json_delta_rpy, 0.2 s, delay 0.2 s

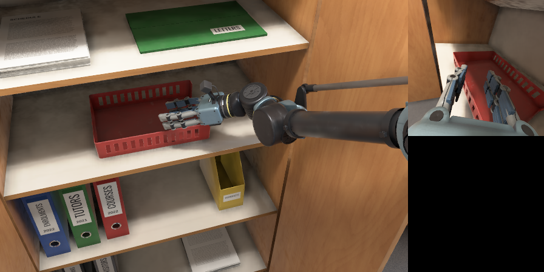R 999 304 958, 49 80 -34, 85 -53 -1, 49. Camera 107 487 1638, 73 -23 -64, -30 -95 0

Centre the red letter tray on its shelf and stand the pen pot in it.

{"arm": {"position": {"x": 1.1, "y": -4.1, "z": 1.4}, "rotation": {"roll": -0.1, "pitch": 0.3, "yaw": -8.7}}}
